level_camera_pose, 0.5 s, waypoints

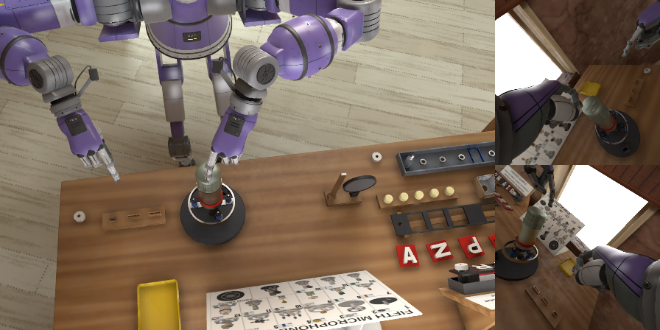R -311 906 475, 10 98 -19, 47 -22 -85, 0, tips 33 78 94, 29 110 122, 5 40 65, -10 38 59. L -24 848 462, 0 100 0, 41 0 91, 0, tips 33 -78 94, 29 -110 121, 5 -41 64, -10 -37 59. Base. Camera 1147, 2 89 46, 100 -3 0
R422726369510598481547478415000t500500500i500500500m500500500r500500500 L494712365500600500541500591000t500500500i500500500m500500500r500500500 B500500500

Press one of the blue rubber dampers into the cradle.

R449739370501600499548499412000t500499500r500499501 L504735370502600507527492596000t500500501
